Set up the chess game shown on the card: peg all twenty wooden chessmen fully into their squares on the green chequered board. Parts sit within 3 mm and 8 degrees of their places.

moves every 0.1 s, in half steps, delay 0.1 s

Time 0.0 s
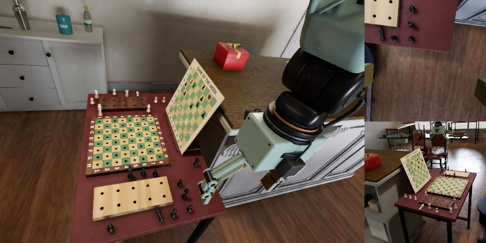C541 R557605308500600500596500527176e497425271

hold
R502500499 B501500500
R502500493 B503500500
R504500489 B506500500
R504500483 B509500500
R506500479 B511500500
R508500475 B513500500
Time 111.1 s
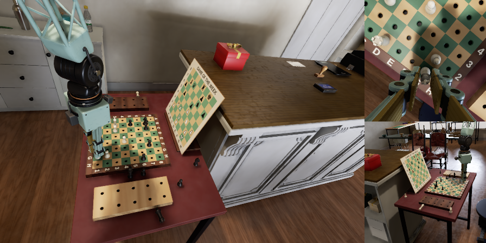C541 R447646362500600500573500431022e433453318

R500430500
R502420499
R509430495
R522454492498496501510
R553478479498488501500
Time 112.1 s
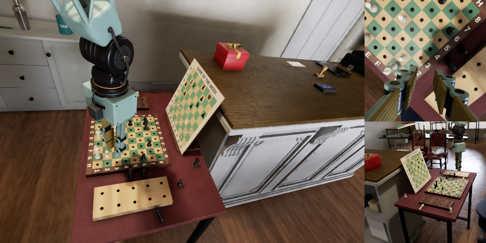C541 R470630352499600501583502444032e440443299

R565536472499486496500
R540532482499492496500
R519520492
R503508497
hold
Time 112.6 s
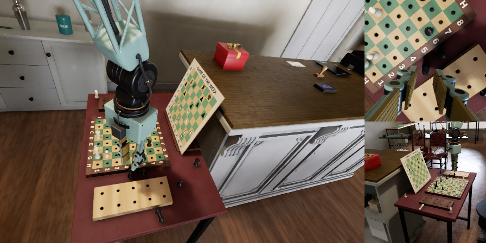C541 R482637346499600501588501452032e452448300

hold
R500516500
R500534500499498498491
R500548500
R500548500500500500500
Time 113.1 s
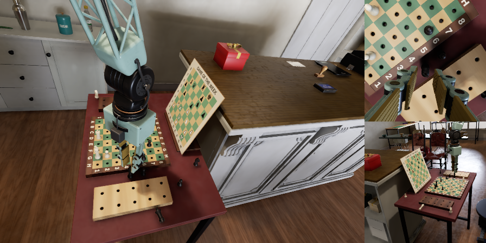C541 R482643346500600500588500453032e454451305

R500542500
R501530502
R500514500
hold
hold
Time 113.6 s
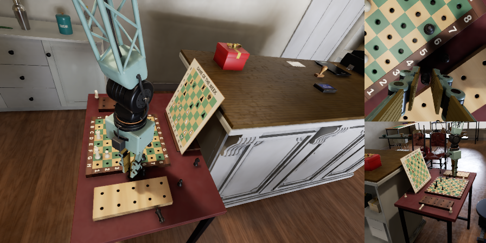C541 R482650347500600500588500452024e458456310

R500500500500500500489
hold
hold
hold
R500496500500500500493
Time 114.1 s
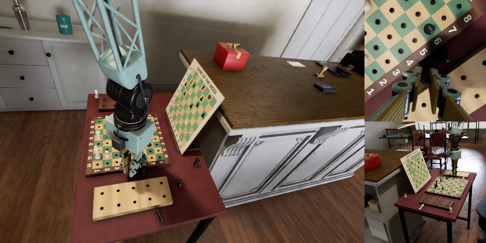C541 R482650346500600500588500452015e458456310

R501482502
R504462505
R514440520
R525430536
R540440557
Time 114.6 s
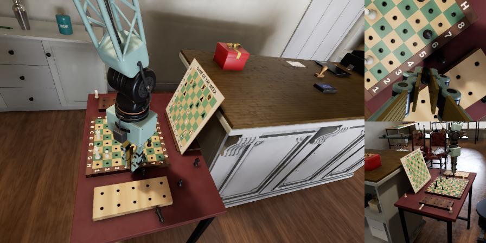C541 R484640349500600500588500452014e455451305

R552460574
R558482582
R561494585
R559502583
R555504574
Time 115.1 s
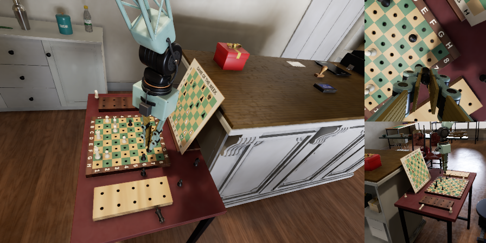C541 R498632369499600498588500452014e457454308

R540508557
R527512538
R514510520
hold
hold
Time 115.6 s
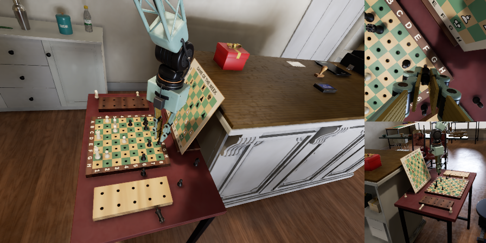C541 R506634380500600499588500452014e462461316

hold
R500516500
R500532500
R500546500
R500546500
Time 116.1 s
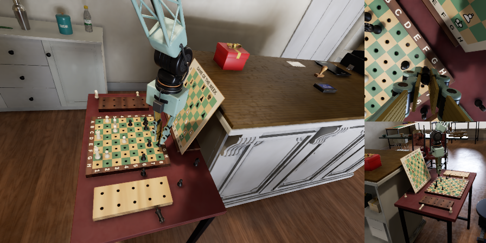C541 R505639380500600500588500452014e463462317

R500540500
R500530500
R499522498
R500520500
R500514500
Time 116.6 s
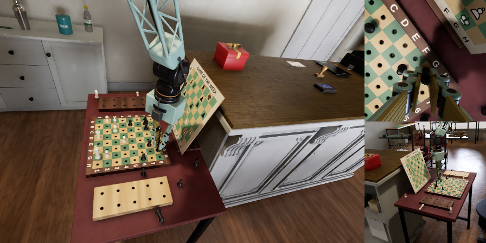C541 R505647380500600500588500452014e466467322

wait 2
R500506500500500500510
R500502500500500500508
hold
R500496500
R500478500
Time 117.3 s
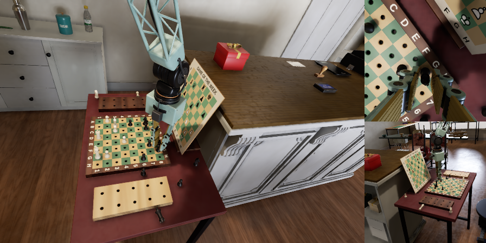C541 R505648380500600500588500452024e467468322

R500458500
R500434500
R502420499
R507426496500498500500
R520450496500494500500
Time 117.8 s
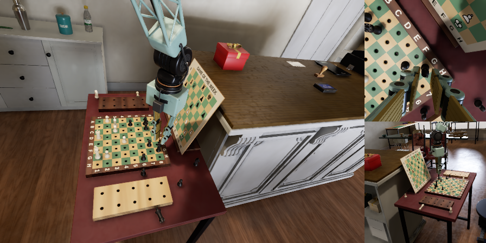C541 R505635379500600500588500452022e462461315

R551476489502486499500
R580492480504478499514
R597504473506474498500
R603512474506472498500
R600520473507470496500
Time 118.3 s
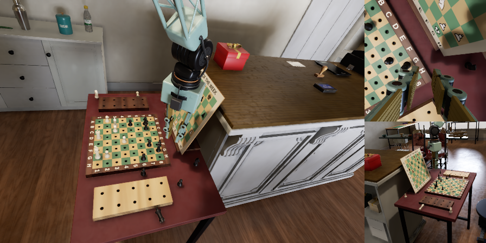C541 R521628375501600504594500466034e468459308

R599530475507472496500
R589542478507476496500
R575554481505480496500
R552552488503486495500
R529542491502492496500
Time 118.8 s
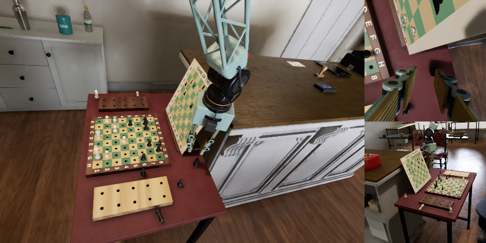C541 R545637369499600509599502489036e486467305

R510522497502496496500
hold
hold
hold
R500514500
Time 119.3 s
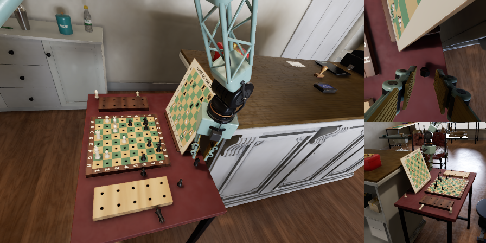C541 R548642368501599511600500493036e489471306

R497528500500500500494
R497538500
R500536500
R500530500
R500524500
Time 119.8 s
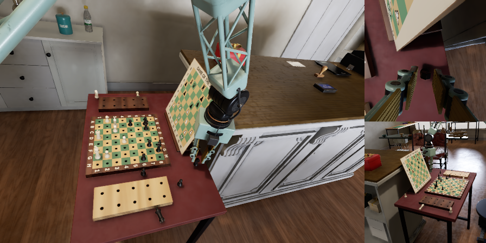C541 R548650368501599510600500493030e493475309

R500512500
hold
R500500500
R500498500500500500486
hold
